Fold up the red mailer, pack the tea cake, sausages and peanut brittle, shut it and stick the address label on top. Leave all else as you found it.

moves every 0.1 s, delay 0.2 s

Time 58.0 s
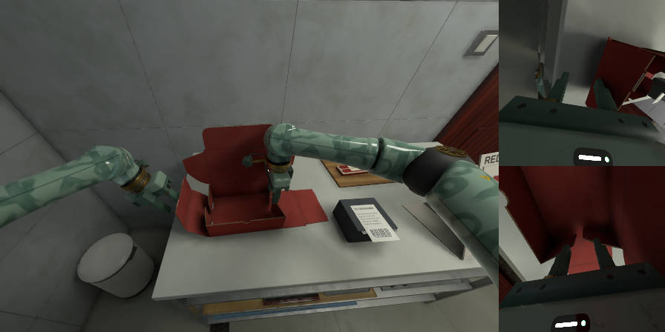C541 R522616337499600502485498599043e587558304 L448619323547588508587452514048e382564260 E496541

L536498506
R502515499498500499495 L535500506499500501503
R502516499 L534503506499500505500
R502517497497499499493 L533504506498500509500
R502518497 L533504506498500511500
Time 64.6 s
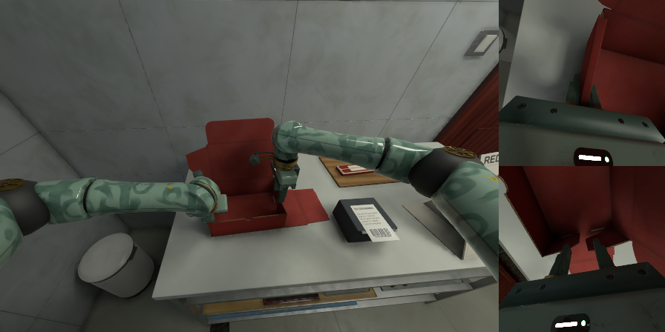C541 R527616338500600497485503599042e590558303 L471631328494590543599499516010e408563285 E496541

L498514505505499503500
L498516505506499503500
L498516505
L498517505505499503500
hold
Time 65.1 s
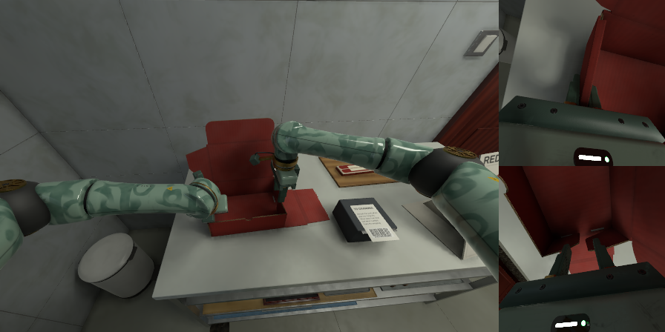C541 R527616338500600498485502599042e590558303 L471632329494589544599499516009e408564285 E496541

hold
R501506499
R501500499500500500516
R501495500501499500500
R502491501
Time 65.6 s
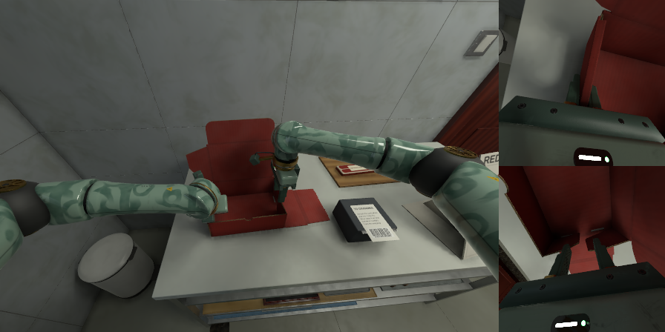C541 R528616337500600498485502599042e590557303 L472631329494589545599499516009e408564285 E496541

R505493503500499500500
R507499504
R505506503499500500500
R502510502498500500495
R500511502
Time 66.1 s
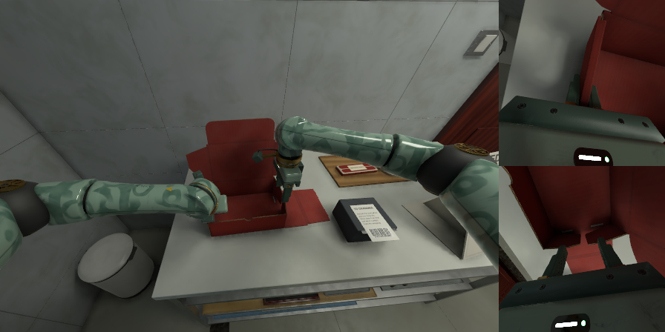C541 R530613337500600498484502599058e592556303 L471631329494589545599499516009e408564285 E496541

R499513502498500499495
R498515502
R498515502 L498516504505499502509
R498516502
R498516502497499500500
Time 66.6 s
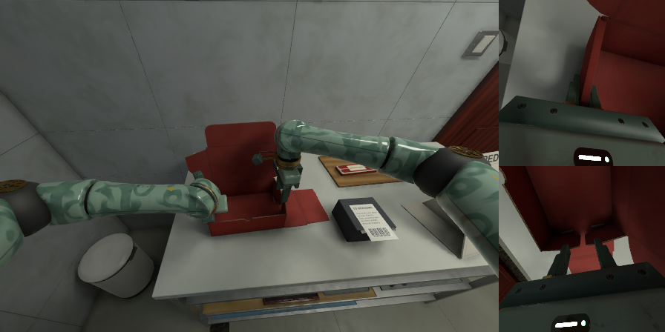C541 R529615338500600498485502599046e591557303 L471632329493589545599499516010e408564286 E496541

hold
hold
hold
hold
hold
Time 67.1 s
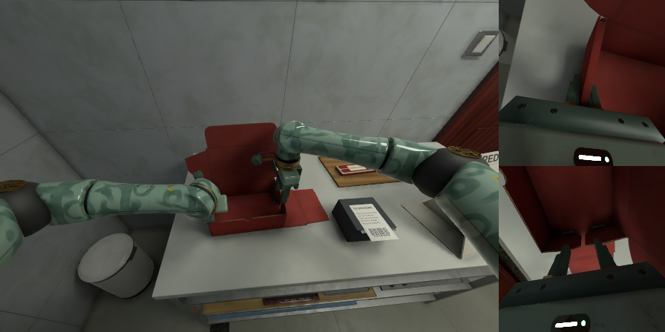C541 R529616338500600497485503599045e591557303 L471632329493589545599499516010e408564286 E496541

R499503504 L498511501498499502506
R501492504498502500500 L498506498493499501500
R509487504499513500500 L496504498495499500500
R517486502500525500497 L492503498
R518490502500531499500 L487502498
R515496502500533499500 L483502498
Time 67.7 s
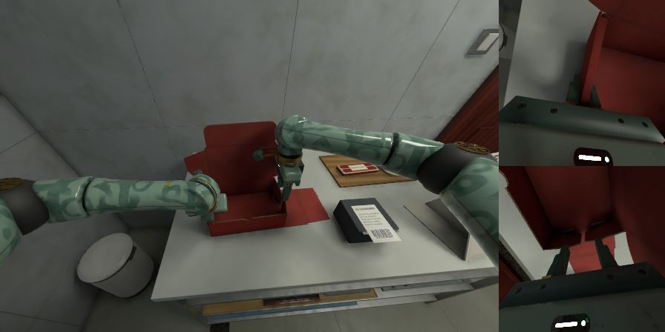C542 R531612337500600496493504600048e592554301 L471631327494592539599499516010e408563284 E496541

R512500502500533499500 L480502498
R509502501500533499500 L478502497
R507507500499533500500 L478502497
R506511500499533502500 L479502497
R508514500498533503500 L481502498
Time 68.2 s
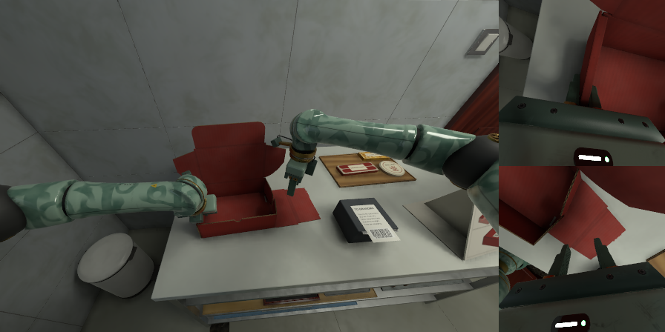C542 R539610338499600497552503585045e598549299 L462632325494592538599500517010e401562280 E496541

R510517500497532504500 L485502498
R513518501497531504500 L491502499
R516516502497529504500 L495502500
R514512502498522503500 L498504500
R510508501499514502500 L498507500
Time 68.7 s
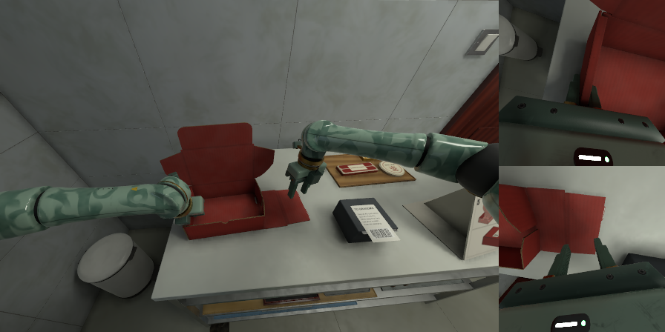C542 R544618339491599495591510539045e604551296 L455632324494592538599500517009e395562275 E496541

R505505501499507501500 L498509500
L498511500
R499501500500500500500
R499500500 L498511500
hold
